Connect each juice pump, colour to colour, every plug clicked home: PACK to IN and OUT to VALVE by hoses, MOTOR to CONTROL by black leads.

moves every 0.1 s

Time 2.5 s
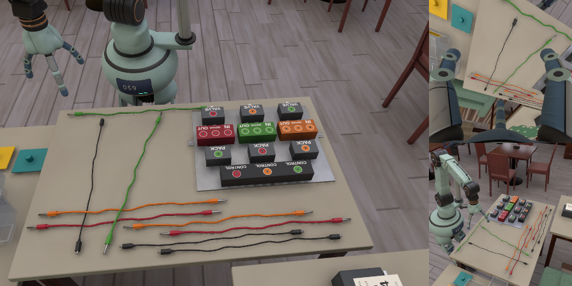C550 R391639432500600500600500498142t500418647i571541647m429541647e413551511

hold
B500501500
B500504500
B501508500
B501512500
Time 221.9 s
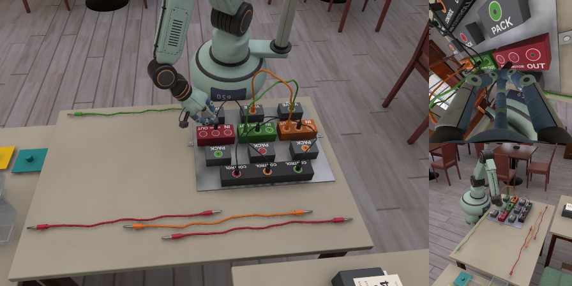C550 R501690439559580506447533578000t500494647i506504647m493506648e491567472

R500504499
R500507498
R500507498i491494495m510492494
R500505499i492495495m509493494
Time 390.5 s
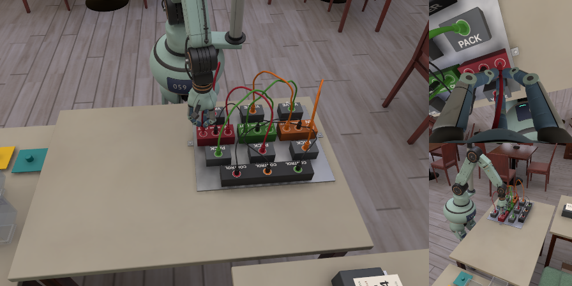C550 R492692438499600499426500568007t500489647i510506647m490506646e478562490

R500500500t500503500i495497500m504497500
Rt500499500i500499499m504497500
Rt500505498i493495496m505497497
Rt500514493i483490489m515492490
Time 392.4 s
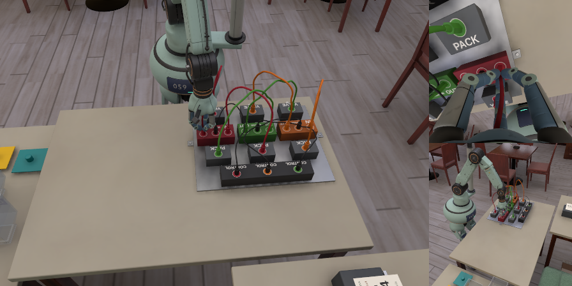C550 R492698438499600498426500568002t500491647i508505646m492504646e479564486

R500518500
hold
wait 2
R500513500t500519488i476486482m523488483
R500509500t500509494i487493491m512494492
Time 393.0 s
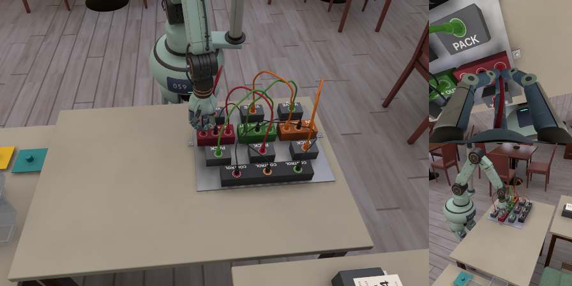C550 R492698438499600498426500568002t500491646i508505646m492504645e479564486

R500505500t500496499i502501499m498502500
R499501500t500492500i507504501m493505501
R500493500t500492501i508504501m492506502
R499485500m493505502
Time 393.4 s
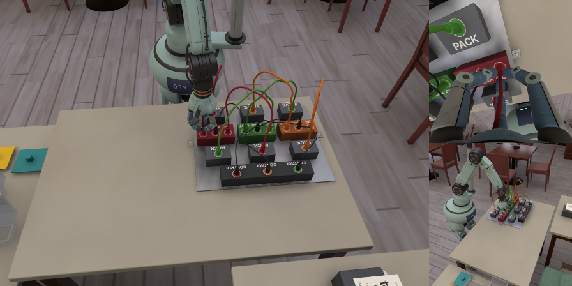C550 R492697438499600499426500568012t500485646i512507646m488507646e479564487

R496476497i502501501m497501501
R492468494t500501500
R484462490t500501500m501499500
R477461488
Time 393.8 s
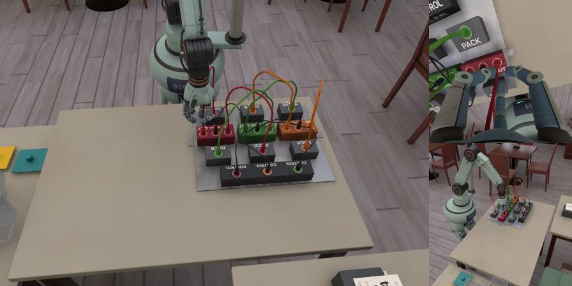C550 R488683436499600499426500568020t500482647i516509647m484509647e475559495

R471462486
R467465485
R463469484
R461472483
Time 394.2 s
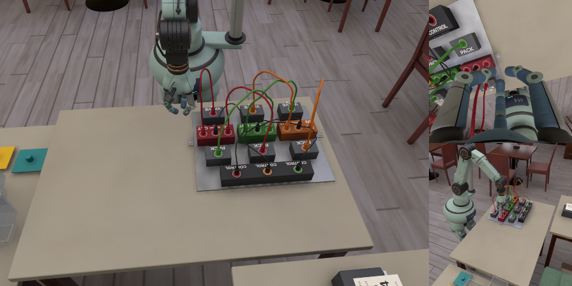C550 R474668429500600499426501568019t500483647i515509647m485509647e470556501

R458476483
R458480485
R462485487
R469489489
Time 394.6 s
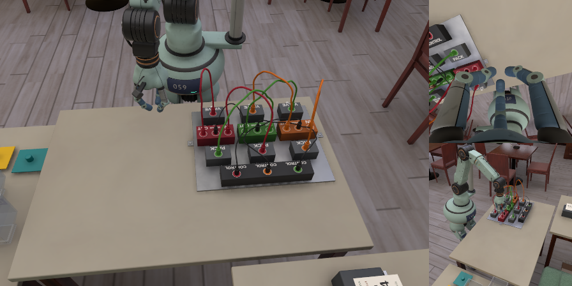C550 R456658423500600499426500568019t500483647i515509647m485509647e466556499

R483494493
R495498498
hold
hold
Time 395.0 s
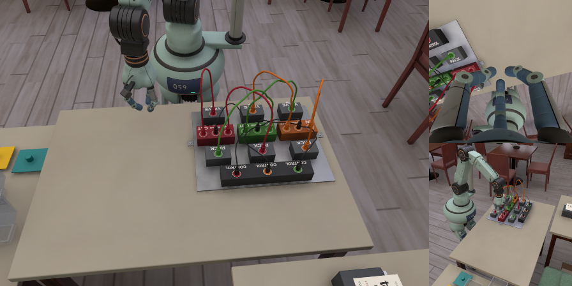C550 R452657421499600499426500568019t500483647i515509647m485509647e465557498

hold
hold
hold
hold
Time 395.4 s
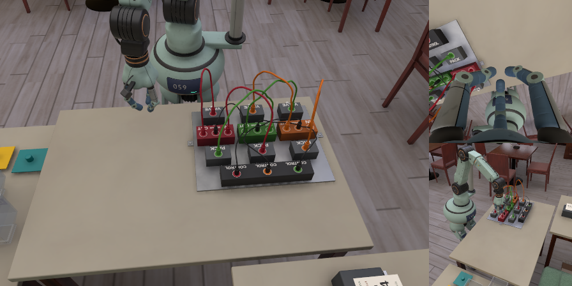C550 R452657421499600499426500568019t500483647i515509647m485509647e465557499

hold
hold
hold
hold
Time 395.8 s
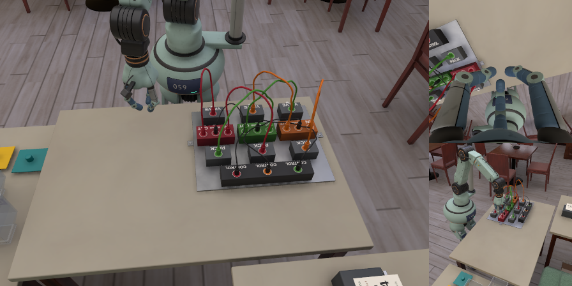C550 R452657421499600499426500568019t500483647i515509647m485509647e465557499

done
